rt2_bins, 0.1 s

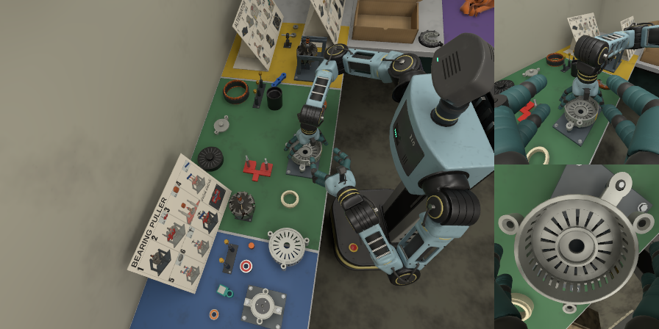R 395 -150 82, 3 -2 -100, -95 -31 -2, 112, tips 19 -80 122, 19 79 123, -19 80 122, -19 -80 122. L 369 49 331, 28 -93 -24, -95 -30 5, 61, tips 19 39 131, 19 -39 131, -19 -39 131, -19 39 131. Base. Camera 512 510 1198, 10 -47 -88, -99 1 -12

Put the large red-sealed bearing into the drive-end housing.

0 128 128 128 128 128 128 0 128 128 128 128 128 128 128 127 129 128 128 128 128 128 128 128 128 128 116 128 128 128 128 128 128 128 128 128 128 128 128 128 128 128
